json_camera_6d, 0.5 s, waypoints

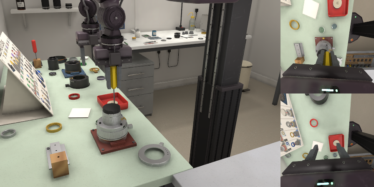R -193 -130 1014, -2 92 40, 92 -15 37, 62. L -85 -29 796, -1 91 40, 95 -12 28, 20. Base. Camera 471, 1 -92 -40
{"right": {"position": [-0.193, -0.130, 1.014], "rotation": [-0.400, -0.372, 0.838, 0.917, -0.147, 0.372], "gripper": 0.062}, "left": {"position": [-0.085, -0.029, 0.796], "rotation": [-0.304, -0.388, 0.870, 0.953, -0.115, 0.282], "gripper": 0.020}, "base": [0.000, 0.000, 0.000]}

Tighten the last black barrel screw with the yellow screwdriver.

{"right": {"position": [-0.194, -0.130, 1.013], "rotation": [-0.400, -0.372, 0.838, 0.916, -0.147, 0.372], "gripper": 0.062}, "left": {"position": [-0.089, -0.027, 0.794], "rotation": [-0.990, -0.069, 0.126, 0.143, -0.393, 0.909], "gripper": 0.000}, "base": [0.000, 0.000, 0.000]}
